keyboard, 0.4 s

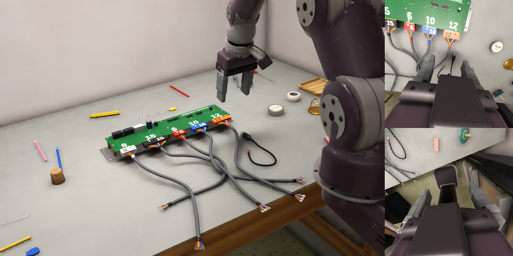R 404 313 850, 0 100 0, 95 0 32, 94. L 79 441 993, -10 98 18, 87 0 49, 66. Base. Camera 585, -3 48 88, 100 7 0

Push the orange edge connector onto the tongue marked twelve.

esc
